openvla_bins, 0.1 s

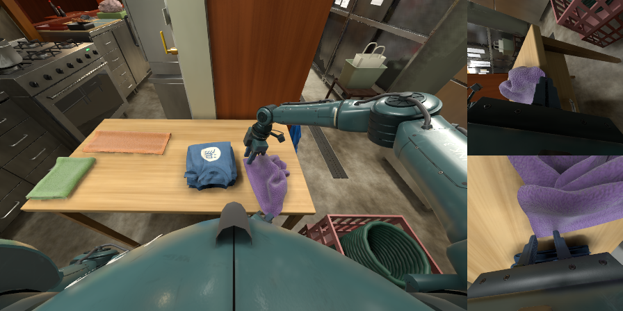R 61 10 652, -25 68 68, 19 73 -66, 32. L 117 206 514, 63 -12 77, -36 83 42, 3. Base. Head 0 49. Camera 1330, 0 -66 -75

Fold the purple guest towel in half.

128 129 129 128 128 128 74 128 128 128 128 128 128 2 128 128 128 128 128
